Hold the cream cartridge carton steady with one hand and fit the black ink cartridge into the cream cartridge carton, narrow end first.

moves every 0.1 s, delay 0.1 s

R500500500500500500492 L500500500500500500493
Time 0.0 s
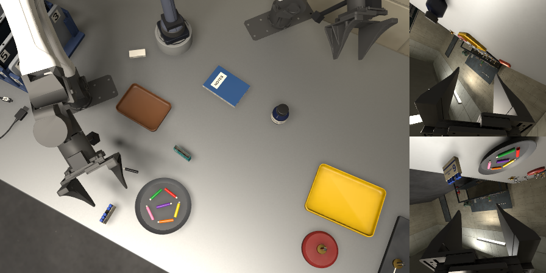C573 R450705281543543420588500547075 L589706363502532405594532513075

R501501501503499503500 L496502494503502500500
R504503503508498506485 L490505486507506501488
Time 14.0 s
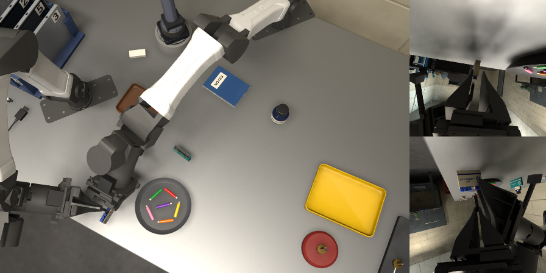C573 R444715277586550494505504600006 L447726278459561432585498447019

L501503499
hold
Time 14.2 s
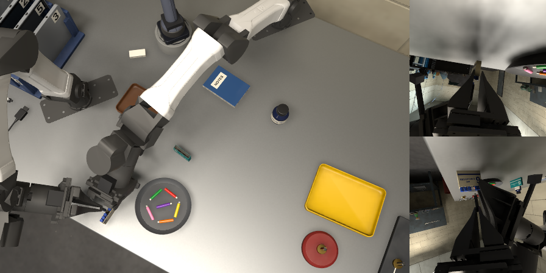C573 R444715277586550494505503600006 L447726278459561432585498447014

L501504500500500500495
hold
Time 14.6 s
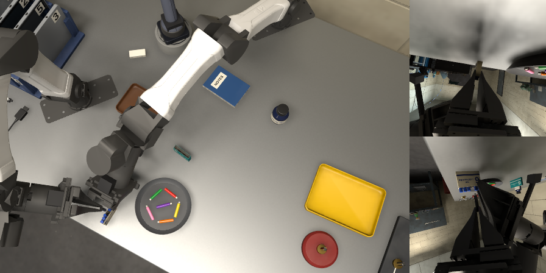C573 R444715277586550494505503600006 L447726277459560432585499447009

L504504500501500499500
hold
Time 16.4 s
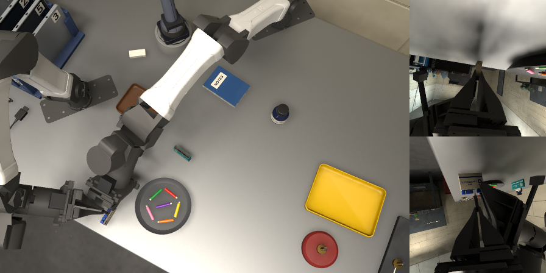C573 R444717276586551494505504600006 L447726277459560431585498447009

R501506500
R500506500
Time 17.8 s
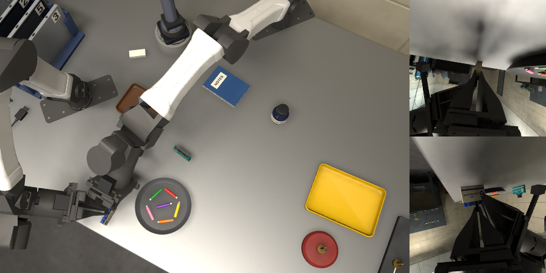C573 R445723276587550494505505600006 L447726277459560431585498447009

hold
hold
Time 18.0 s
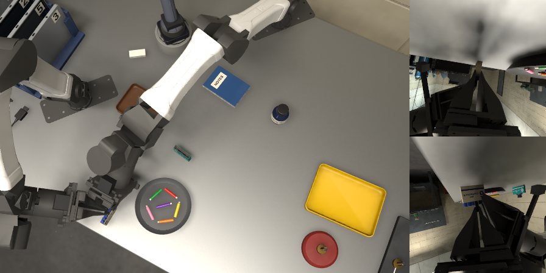C573 R445723276586550494505505600016 L447726277459560431585498447009

hold
hold
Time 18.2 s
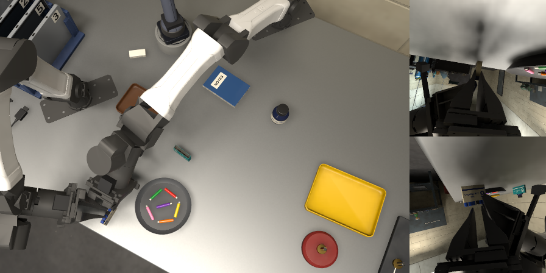C573 R445723276586550493505505600016 L447726277459560431585498447009

hold
R496498501 L502504502501500499506
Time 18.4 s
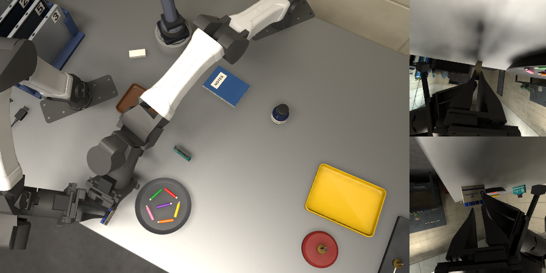C573 R445723276586550493505505600016 L447726277459560431585498447009

R491494501 L502503502501500499517
R486484502
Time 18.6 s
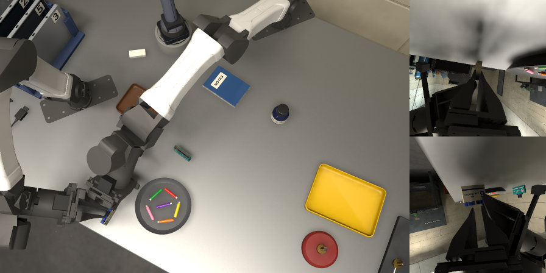C573 R443722276586551493505504600016 L447726277459560431586498448025

R482475503499499500514 L501503503501502499508
R479471502499500500500 L502501506
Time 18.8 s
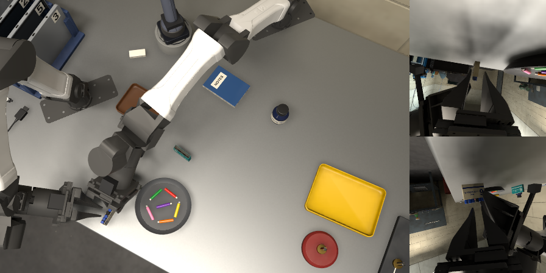C573 R440719277586550494505504600016 L448726277460560431586498448034

R479471501 L503497512
R482473500 L508485517
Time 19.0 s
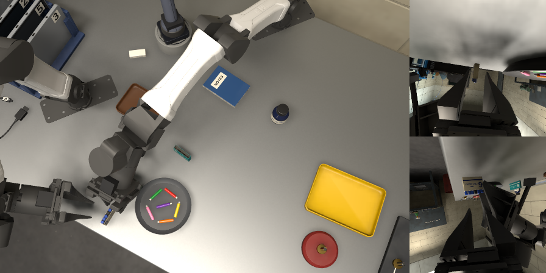C573 R436714277586550494505504600030 L448728279460562432585498447034

R486477501 L510474523
R491486501 L511466525
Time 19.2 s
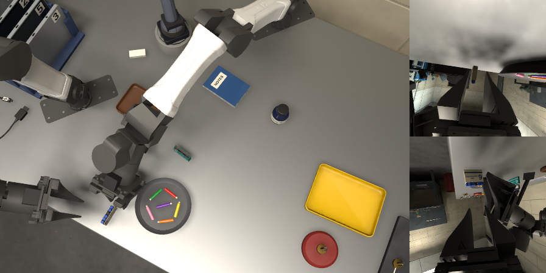C573 R433708277586550493505505600030 L450726282460562433585498447034

L512464524
L511470521
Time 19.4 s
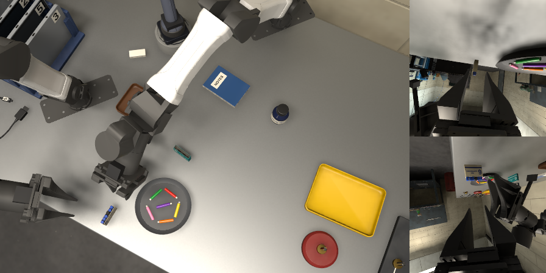C573 R432706278586550493505505600030 L453719287459561433585498447034

L509478517
L506488510
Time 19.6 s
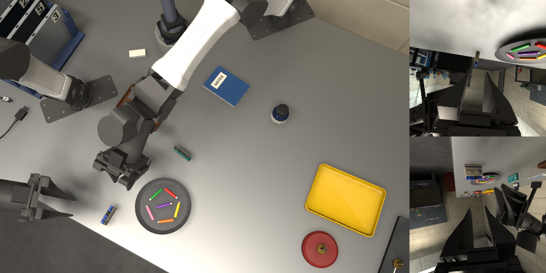C573 R432706278586550493505505600030 L455714291459561432584498446034

hold
hold
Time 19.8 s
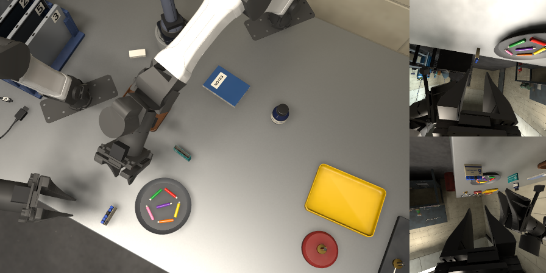C573 R432706278586550493505505600030 L456712292459561432584498446034

L500497502500499500500
hold
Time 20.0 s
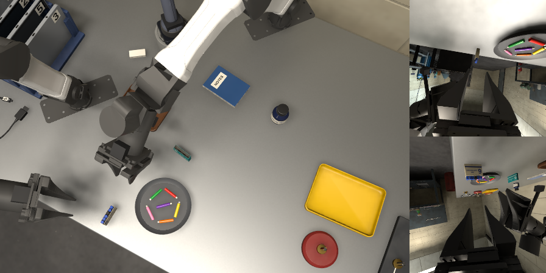C573 R432706278586550493505505600030 L456712292459561433584498446034

hold
hold
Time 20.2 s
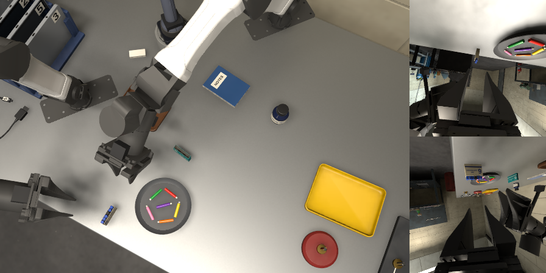C573 R432706278586550493505505600030 L456713292459561433585498447034

hold
hold
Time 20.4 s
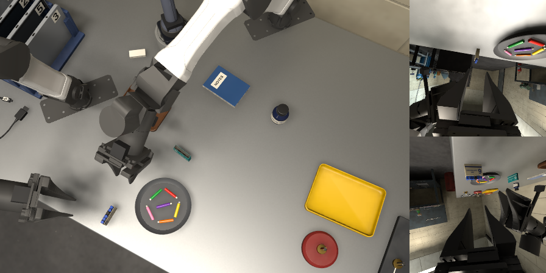C573 R432706278586550493505505600030 L456713292459561433585498447034

hold
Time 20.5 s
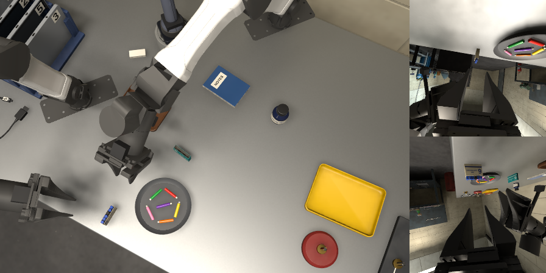C573 R432706278586550493505505600030 L456713292459561433585498447034

hold
hold
hold
hold
hold
hold
hold
L501496501
done
